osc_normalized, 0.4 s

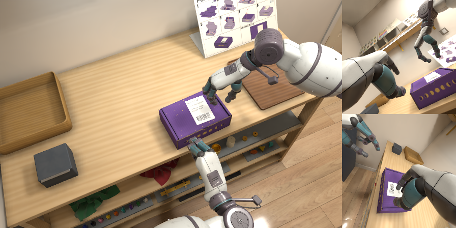R 682 -7 968, 1 2 -100, 33 94 2, 27, tips 22 34 153, 30 81 155, 6 82 154. L 536 162 968, 82 4 -58, -57 -3 -82, 30, tips 21 -23 153, 22 -93 155, 9 -54 93. Base. Camera 187 352 1808, 51 -17 -84, -39 -92 -5

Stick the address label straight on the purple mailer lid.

[-0.041, -0.426, 0.194, 0.000, 0.000, -0.425, 0.32, -0.001, -0.032, 0.000, 0.000, 0.033, 0.000, 0.000, 0.033, 0.000, 0.000, 0.000, 0.000, 0.000, 0.000, 0.000, 0.50, 0.000, 0.000, 0.000, 0.000, 0.000, 0.000, 0.000, 0.000, 0.000, 0.000, 0.000, 0.000]
